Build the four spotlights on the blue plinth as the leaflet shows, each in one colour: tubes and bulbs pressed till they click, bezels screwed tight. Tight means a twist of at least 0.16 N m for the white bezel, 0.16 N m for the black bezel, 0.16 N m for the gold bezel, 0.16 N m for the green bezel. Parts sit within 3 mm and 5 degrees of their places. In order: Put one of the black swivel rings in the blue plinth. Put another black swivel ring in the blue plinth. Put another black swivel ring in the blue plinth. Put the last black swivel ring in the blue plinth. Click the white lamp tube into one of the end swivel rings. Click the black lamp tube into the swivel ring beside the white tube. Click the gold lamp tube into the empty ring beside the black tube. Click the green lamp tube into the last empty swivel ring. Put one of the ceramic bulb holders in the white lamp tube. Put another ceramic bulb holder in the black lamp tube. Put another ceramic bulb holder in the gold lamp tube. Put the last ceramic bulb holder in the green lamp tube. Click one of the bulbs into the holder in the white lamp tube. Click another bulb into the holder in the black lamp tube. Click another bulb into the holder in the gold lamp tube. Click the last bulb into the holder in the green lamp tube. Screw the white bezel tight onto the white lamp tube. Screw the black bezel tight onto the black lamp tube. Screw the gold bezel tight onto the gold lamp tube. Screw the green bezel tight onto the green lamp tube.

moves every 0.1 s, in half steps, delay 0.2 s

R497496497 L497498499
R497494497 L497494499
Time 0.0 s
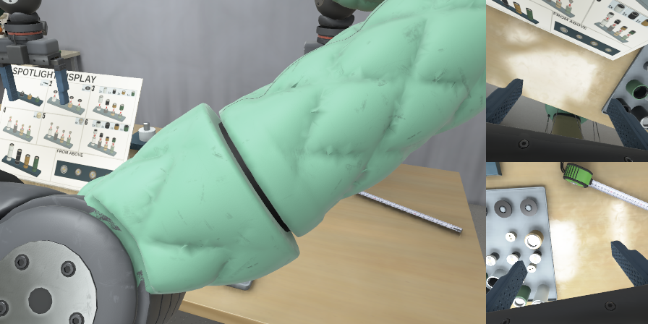C526 R544568458500600500598500483110e579487338 L389569463500600500599500483110e267530436

R497486499e494490518 L497488497e504494505
R499476498e495478519 L497478497e504484505
R498466496e495468519 L497466497e505474507
R497458497e494462518 L498458496e507466506
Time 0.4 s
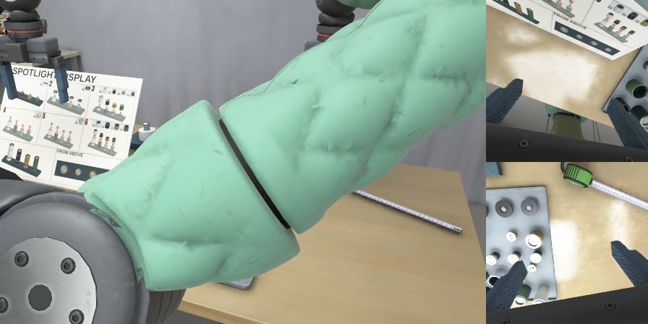C526 R544567458500600500598500483110e579486338 L389567463500600500599500483110e267529436

R497450497e494460518 L499452498e507464506
R497448499e494458518 L497450499e507462506
R497450499e494456518 L497452499e507462506
R497454497e494458518 L497456499e505464507
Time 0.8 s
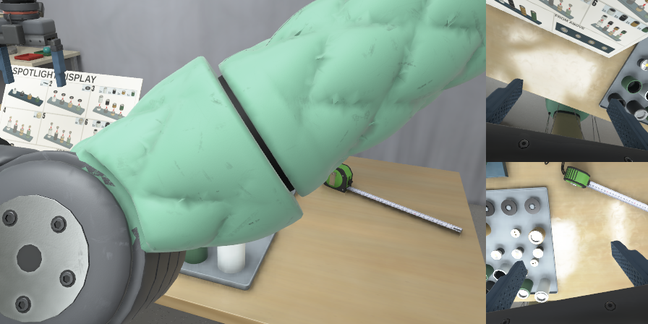C526 R544557458500600500599500483110e579478338 L389558463500600500599500483110e267521436

R498456496e494460518 L497458497e505464507
R499456498e494460518 L497456497e504464505
R497456499e495460519 L497456499e507464506
R497458497e495460519 L497460499e505466507
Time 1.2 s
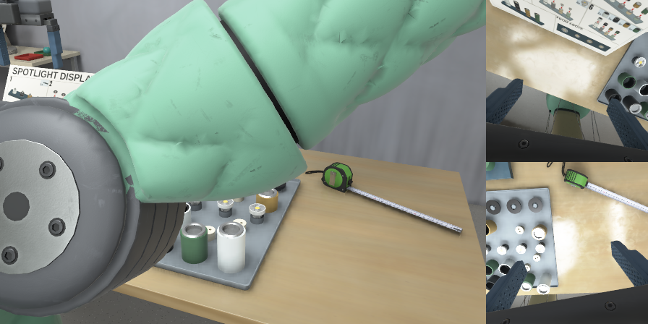C526 R544548458500600500599500483110e579469338 L389549463500600500599500483110e267512436

R497458497e495460519 L498460496e505464507
R497456497e495460519 L498456496e507464506
R497454497e495458519 L497456499e507464506
R498456496e495458519 L497458497e505466507
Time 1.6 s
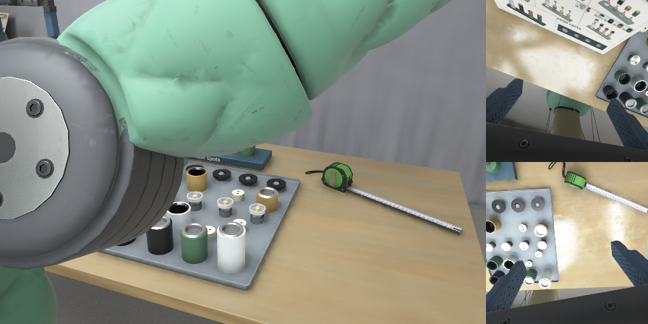C526 R544539458500600500598500483110e579460338 L389540463500600500599500483110e267503436

R499452498e493456520 L497454497e504462505
R497456499e493458520 L497458499e507462506
R497458497e495460519 L497460499e507464506
R497456497e495460519 L497458497e507466506
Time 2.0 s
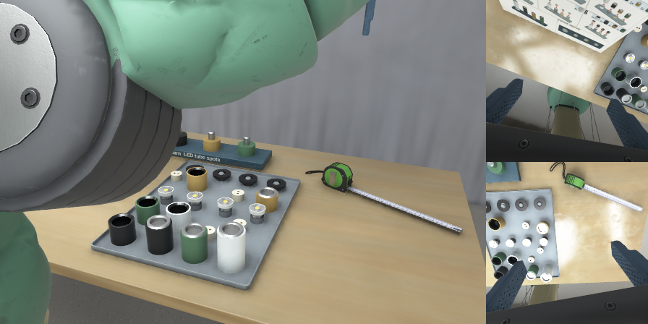C526 R544530458500600500599500483110e579451338 L389530463500600500599500483110e267494436

R497456497e495458519 L497456497e507466506
R497456497e493458520 L497456497e507464506
R497456497e493460520 L497456497e507464506
R497458497e495462519 L497460499e507466506
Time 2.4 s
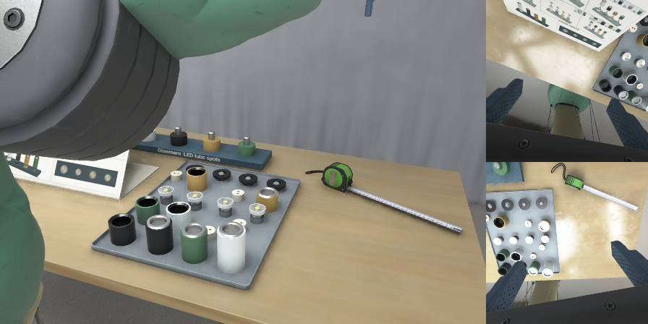C526 R544521458500600500598500483110e579442338 L389522463500600500599500483110e267485436

R498464496e496464521 L497468499e505470507
R499472498e497466523 L498474496e505474507
R497482499e495478524 L498484496e505484507
L497494499
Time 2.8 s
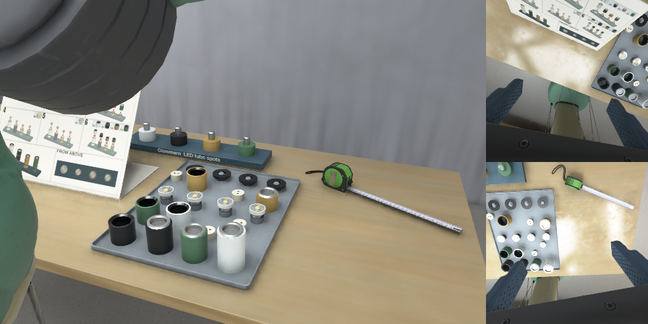C526 R544513458500600500598500483110e579433338 L389514463500600500599500483110e267477436

hold
hold
hold
hold
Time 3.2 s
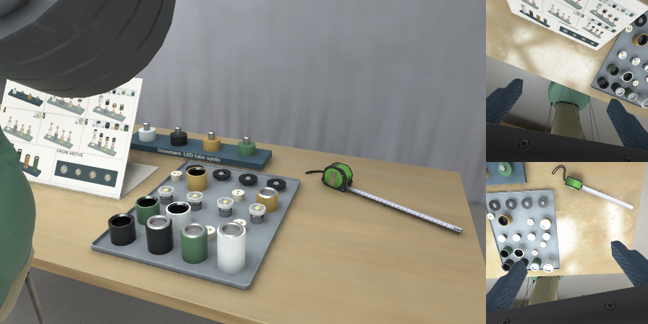C526 R544512458500600500598500483110e579431338 L389513463500600500599500483110e267474436

R502494484502498499500
R509498470502496499460
R519524453500492500460
R527556436500488500460
R533584425500486500477
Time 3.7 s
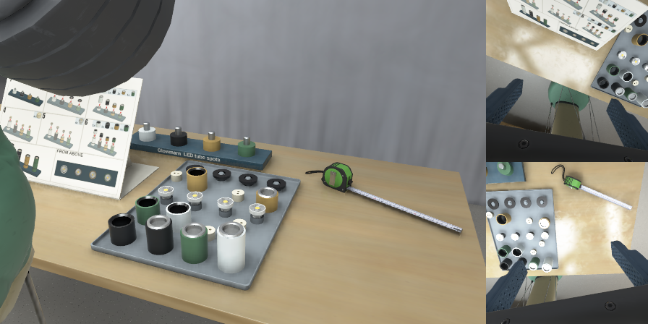C526 R545512456500600501599500484109e581432335 L389513463500600500598500483110e267474436

R533600425500486500500
R529608431499488498500
R525612437499490498500
R519606448500490500500
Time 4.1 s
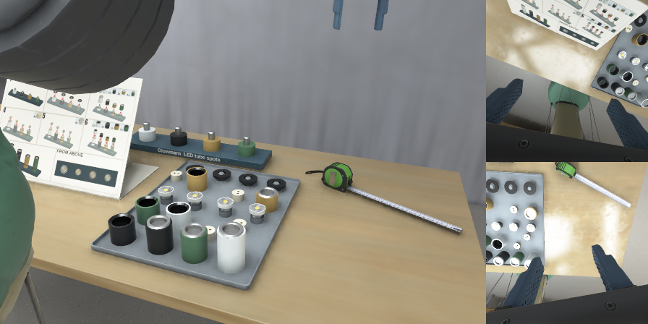C526 R552530441500600501600500494064e590446322 L389513462500600500599500483110e267474436

R514600457500492500500
R510578472
R503552486
R499522494
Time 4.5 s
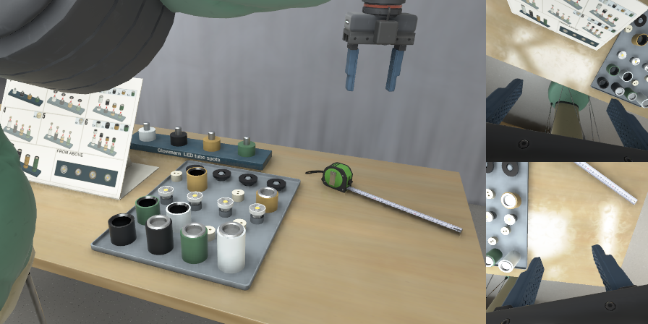C526 R557555430500600501600500502064e597462314 L389513463500600500599500483110e267474435

hold
hold
hold
hold
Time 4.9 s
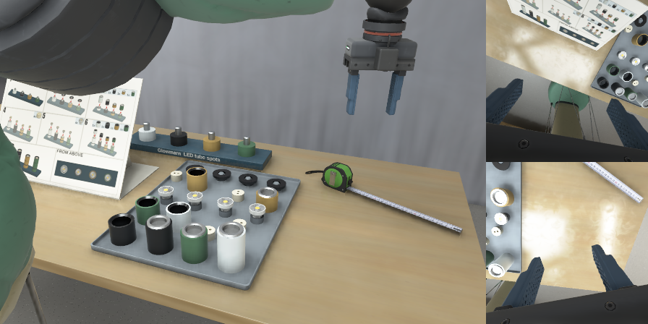C526 R558562428500600501600500502064e598465314 L389513463500600500599500483110e267474436

R498494496
R498492494
hold
R496494495500498500500
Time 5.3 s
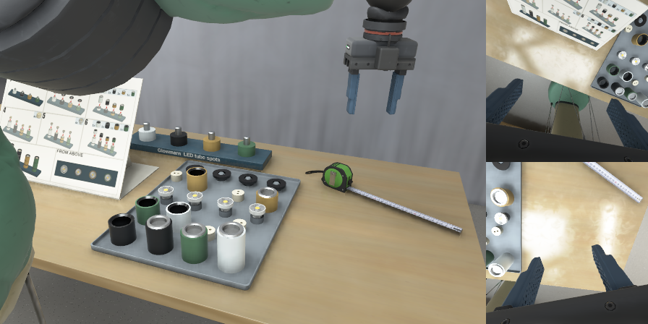C526 R558562428500600501600500502064e598465314 L389513463500600500598500483110e267474436

hold
R498496496
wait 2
R500496496
R502496495500502500500
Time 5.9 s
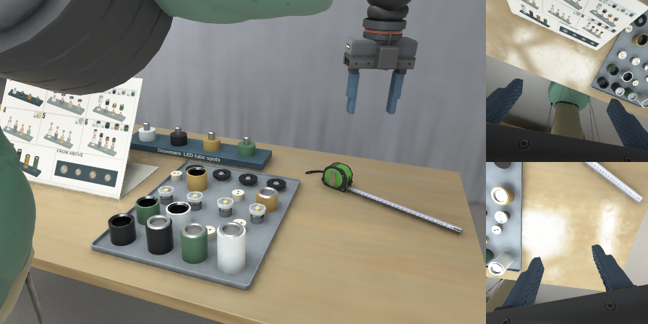C526 R558562428500600500600500503064e598465314 L389513463500600500599500483110e267474436

R504496494
R506496493500502500500
R508498492
R508498492502504499500
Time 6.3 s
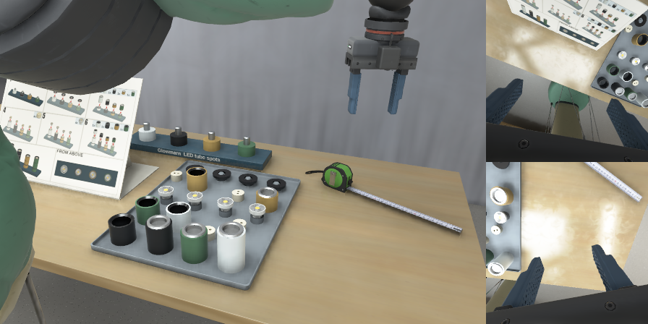C526 R559562427500600500600500502064e598466313 L389513463500600500599500483110e267474436

R509498492e497492508
R511498489500504500500e497488508
R512498488500504500500e498492505
R514500487501504502500e499496503
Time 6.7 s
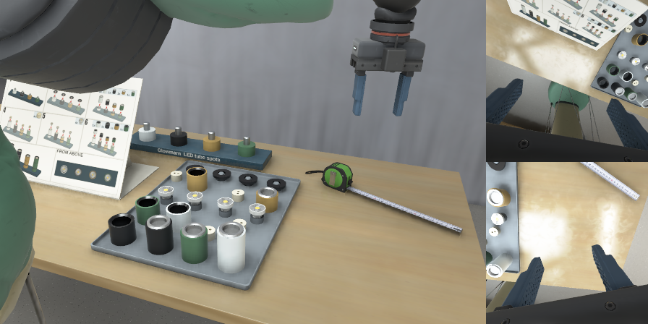C526 R561562426500600501600500500064e598468310 L389513463500600500599500483110e267474436

R516502487501504502500e499498503
R516502487500506500500e500496500
R515502485500506500500
R517502484501506502500e501504497
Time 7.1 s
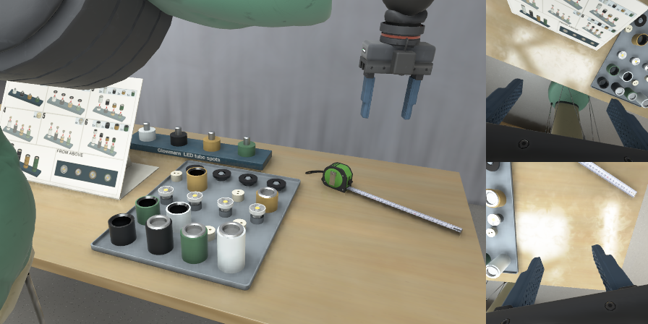C526 R564563424499600501600501497064e599469307 L389513463500600500599500483110e267474436

R517504484501506502500e500500500
R517506484501506502500e501502497
R517508484501506502500e501506497
R517508484501506502500e502508495
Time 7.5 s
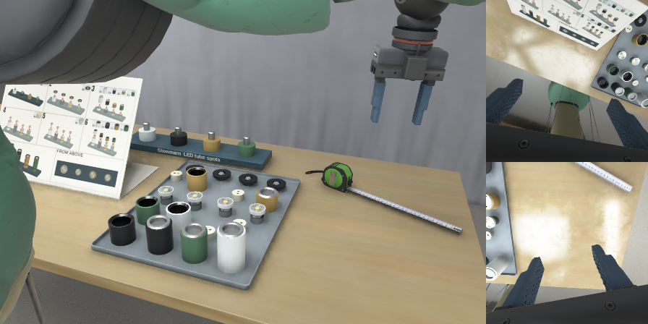C526 R568565422497600502600503492064e599472303 L389513463500600500599500483110e267474436

R514508483501504502500
R513512484502504504500
R511514485502506504500e505528491
R511514485501506502500e506538493
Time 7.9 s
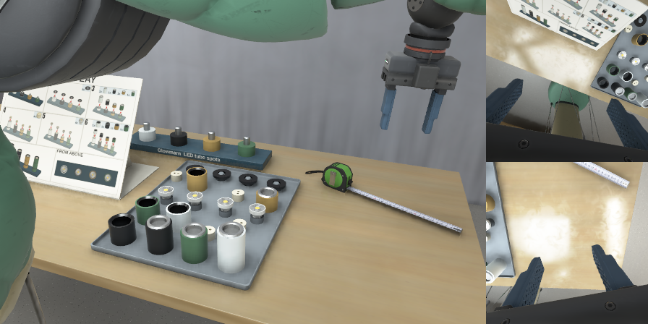C526 R572567420496600503599505488064e600475299 L389513463500600500599500483110e267474436

R509516485502506504500e507548491
R506516489502504504500e508554492
R502518490502504504500e508560494
R501522491500504504500e509568496
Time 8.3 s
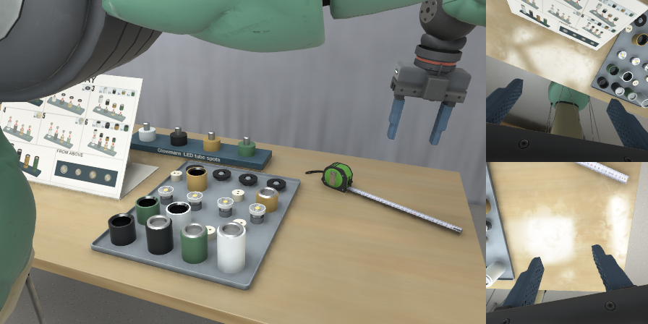C526 R575572417493600504598508483064e600478295 L389513463500600500599500483110e267474436

R499522494500504504500e509572496
R497524497502502506500e508576494 L497498497
R493522499502502506500e507576497
R492524501500502504500e507574506
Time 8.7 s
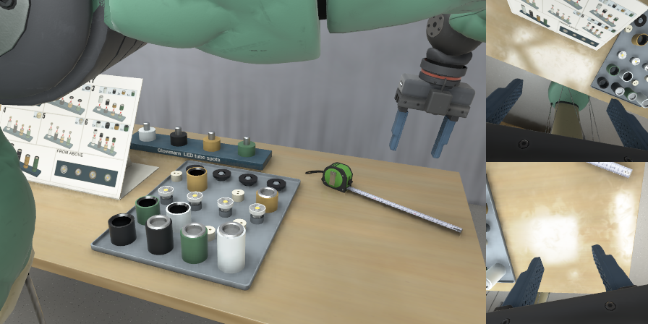C526 R576577416489599505597511480064e601485293 L389513463500600500599500483110e267474436

R488526503500502504500e506570508
R484526504501502506500e505568513
R484522509502500506500e504564516
R483522512502500504500
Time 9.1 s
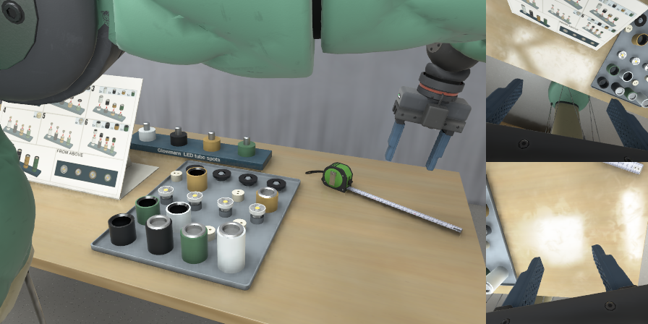C526 R575583417485599506596516479064e602494293 L389513463500600500599500483110e267474436

R481526510500500504500
R478524514500498504500e502560525 Le509500507
R476522515502498504500
R468524522502496504500
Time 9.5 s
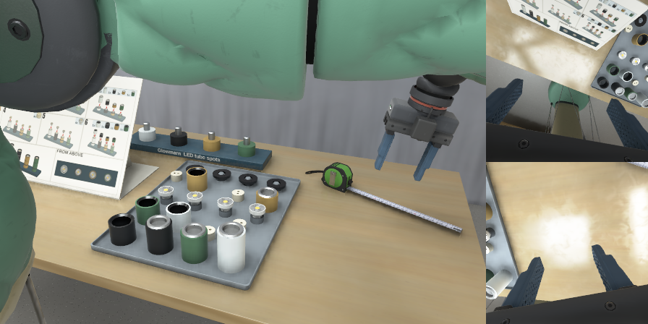C526 R571589420481598506596520479064e602504295 L389513463500600500599500483110e267474435

R465524526500496504500e500558541
R469520524500496504500e499544544
R470516526501496502500e499538539
R469514524501496502500e498536542
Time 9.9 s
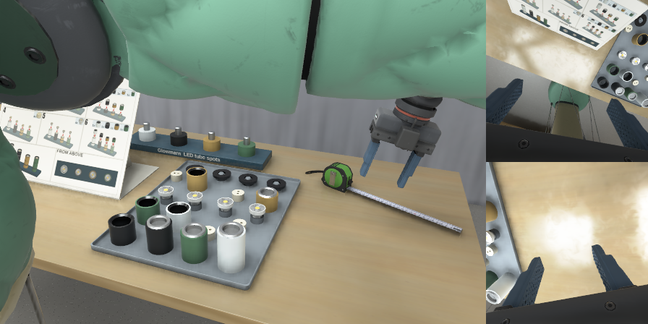C526 R566595424478597506595523481064e602512300 L389513463500600500599500483110e267474435

R467512525501494502500e497534545
R467510525501494502500e497530545
R465510526500494500500e496528552
R466508528500494500500e496524552
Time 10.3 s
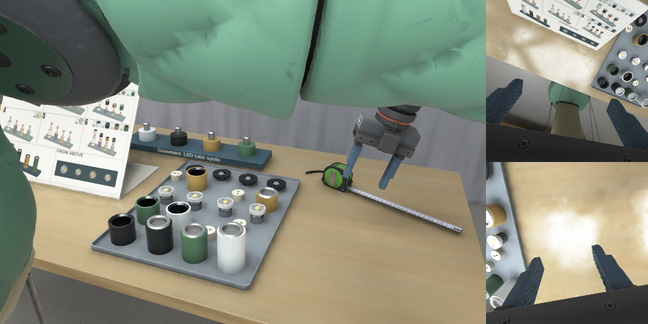C526 R560599430476597505596525485064e602517307 L389513463500600500599500483110e267474435

R465506530500494500500e496520552
R469506529501494497500e495516554
R469502529501492497500e494516553
R470500526499492498500e494510553
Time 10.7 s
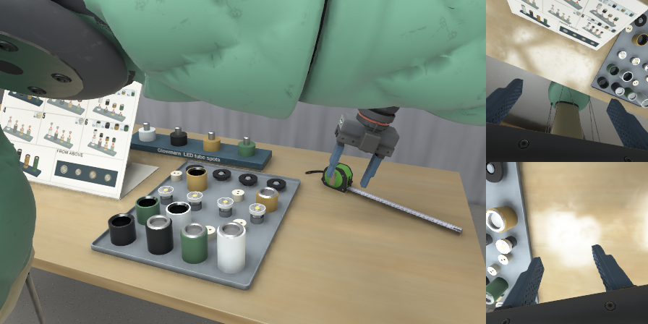C526 R552602437475597504596525489064e601521316 L389513463500600500599500483110e267474435

R470500526499492498500e493508555
R474496526500494496500e493502555
R474496526500494496500e492502553
R476494525500494496500e492500551
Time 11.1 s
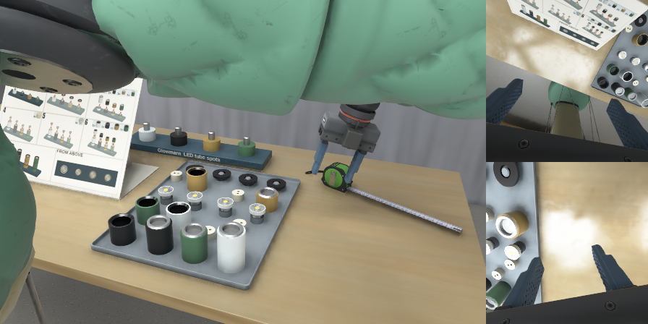C526 R546603443476597502597524495064e601521325 L389513463500600500599500483110e267474435

R475494524500492496500e492496551
R477492523500492496500e492492551
R481492521500494496500e491492550
R483490522501494493500e491488550
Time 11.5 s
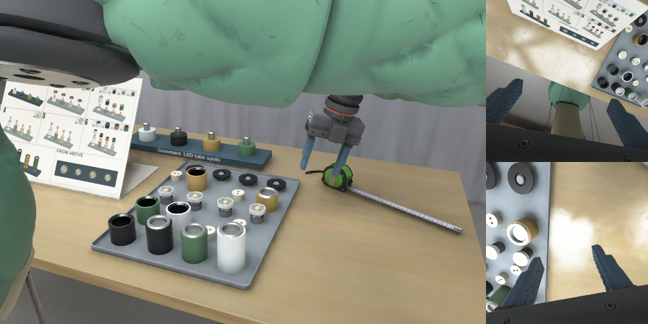C526 R541603449479598501598521500064e599520334 L389513463500600500599500483110e267474435

R484488520501494493500e490488548
R484488520499494494500e490486548
R488488518499496494500e490484543
R490488517501496493500e489486541
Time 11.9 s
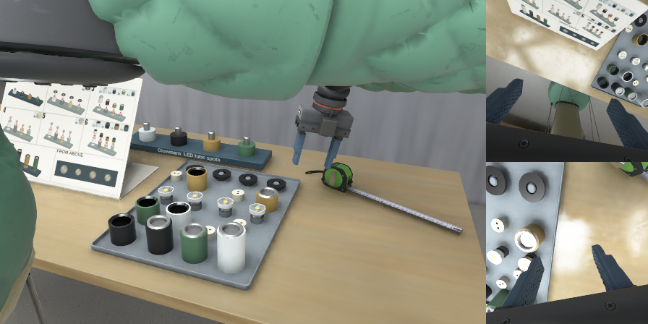C526 R538601455484599500599516505064e598516342 L389513463500600500599500483110e267474435

R492486517501496493500e488488542
R493488514499496494500e489488540
R493486514499496494500e489484540
R495488513499496494500e490482537
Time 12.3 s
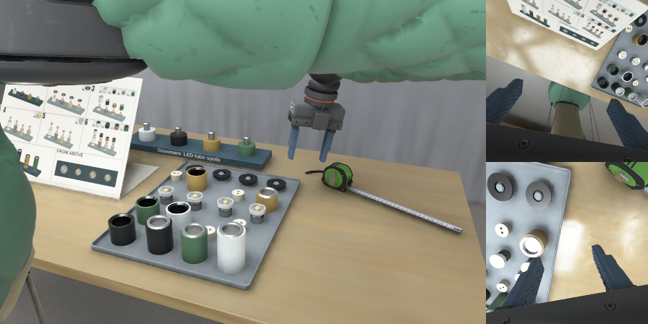C526 R536599459489599500599511508064e597512348 L389513463500600500599500483110e267474435

R497486512501496493500e489484535
R498488510502496495500e489488531
R495488509500496496500e488486533
R496490506500498496500e488488533
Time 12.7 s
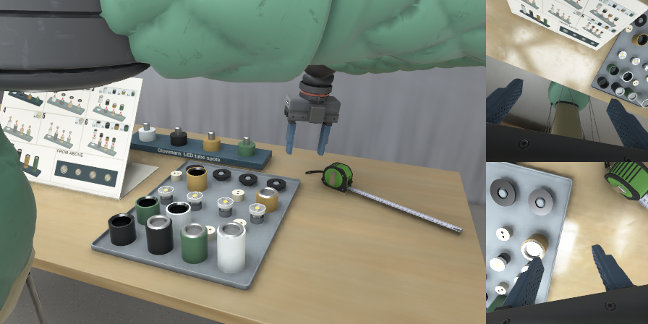C526 R535597462493600500599507511064e596508353 L389513463500600500599500483110e267474435

R499488507500498496500e489488531
R501488506500498496500e491488525
R499488507500498496500e491490525
R498490505e491494524
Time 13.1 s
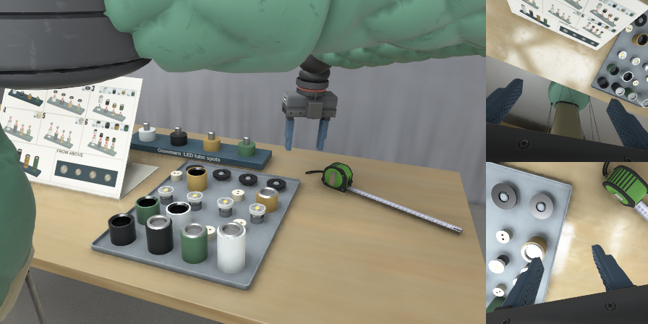C526 R535596464496600500599504513064e594504357 L389513463500600500599500483110e267474435

R499492503501498497500e491496524
R498492501e493496520
R497494499499500498500
R498494501499500498500
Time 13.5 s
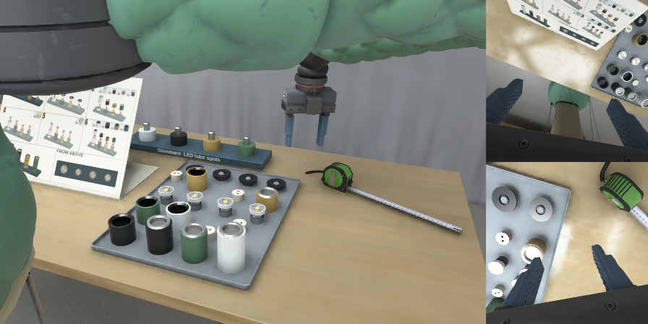C526 R535594466499600500599501515064e594502358 L389513463500600500599500483110e267474435

hold
hold
hold
R488496507
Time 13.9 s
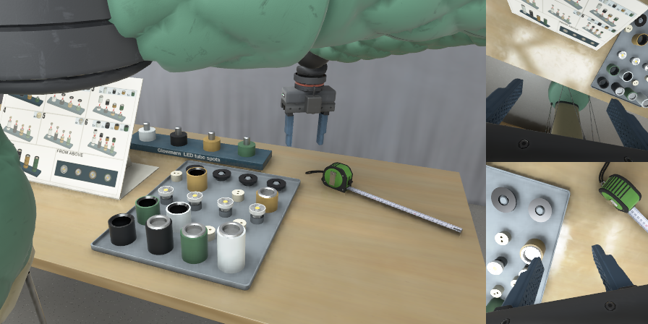C526 R535594466500600500599500515064e594501359 L389513463500600500599500483110e267474435

R473504518502498499500
R458532533500496500500
R448562542499496498500e460526584
R450586541500496500500e457534583
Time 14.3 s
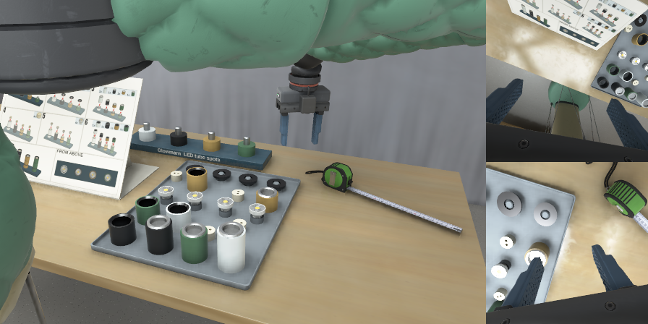C526 R532595469500600500599500516064e592502362 L389513462500600500599500483110e267474435

R461590532e459542572
R478572514502498499500
R490546502
R498520496
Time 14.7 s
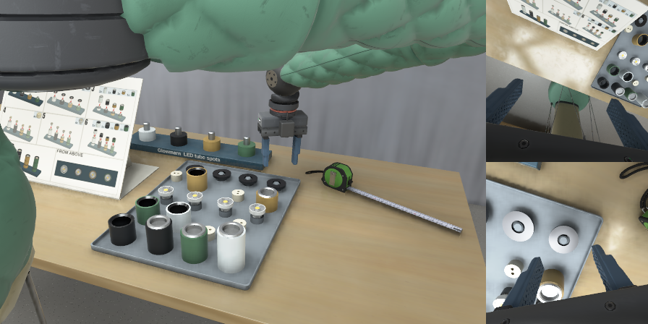C526 R523614478500600499598500518064e585508377 L389513463500600500598500483110e267474436

hold
hold
hold
hold
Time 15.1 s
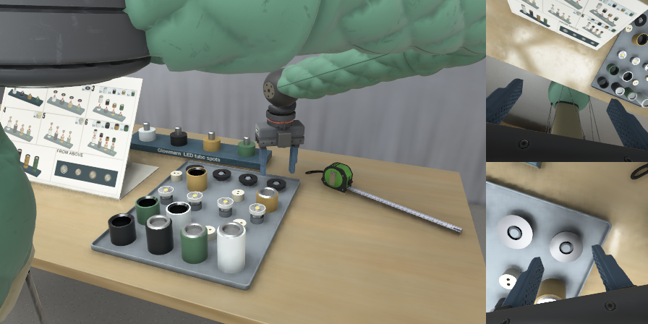C526 R522619478500600500598500519064e584511379 L389513462500600500599500483110e267473435

hold
R497498499
hold
R499498498
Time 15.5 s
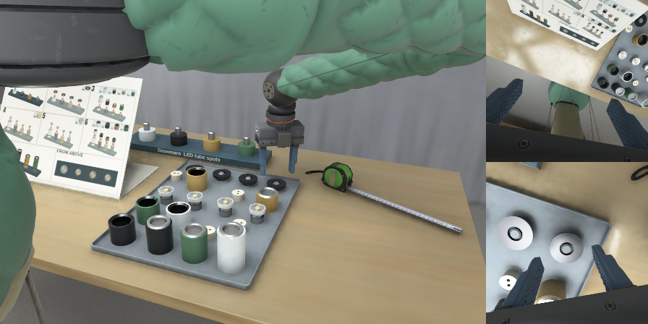C526 R522619478500600500598500519064e583511379 L389513463500600500599500483110e267474435

hold
hold
hold
R497516499
R497534499
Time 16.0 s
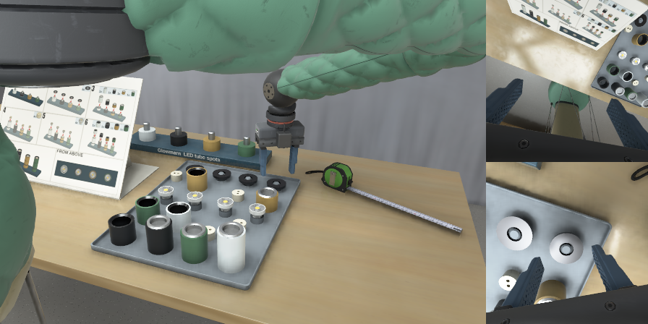C526 R522619478500600500598500519064e583512379 L389513463500600500599500483110e267474435

R498534496
R498524496500500500474
R499510498
hold
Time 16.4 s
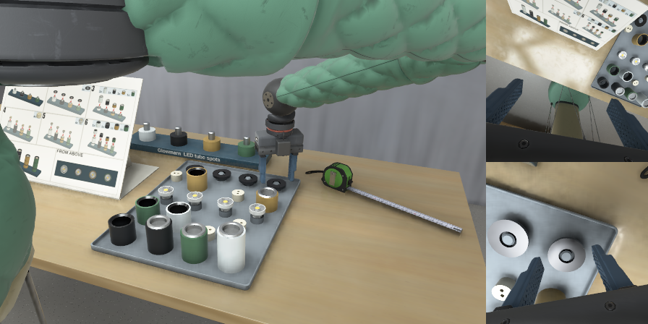C526 R522625478500600500598500519064e582515380 L389513463500600500599500483110e267474435

R499498498
R497494499
R497478499e493492514
R493458503e492484517
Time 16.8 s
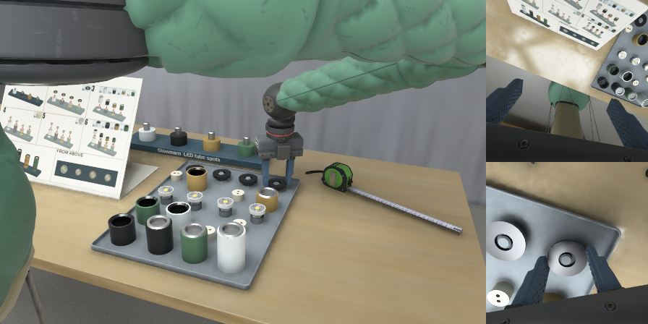C526 R522627478500600500598500519049e582515380 L389513463500600500599500483110e267474435

R473436518500504500500e485482526
R447424534500508500500e470482547
R424428552499512498500e454482570
R407446563499514498500e438492585
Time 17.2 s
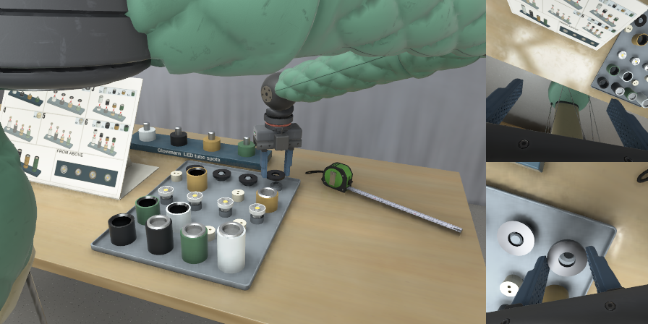C526 R520619480500600500598500517049e582512382 L389513463500600500599500483110e267474435

R396460573500516500500e425498595
R396474573500516500500e418506594
R396482573500516500500e411516592
R400484571502516499500e407514588
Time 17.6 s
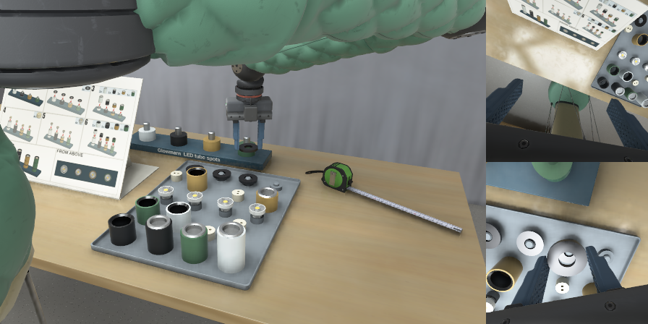C526 R501607494500600500600500507049e571508397 L389513463500600500599500483110e267474435

R397486570503516501500e400514586
R398484572503516501500e396514582
R396486573502516499500e386520579
R398486572500516500500e383520572
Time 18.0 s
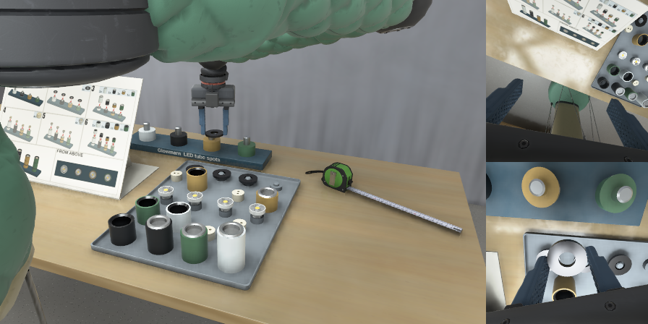C526 R478604510500600500600500495049e553509415 L389513463500600500598500483110e267473435

R396484573501516502500e377520568
R401486573502516499500e370522562
R402486572502514499500e361522557
R400490571503514501500e353530552
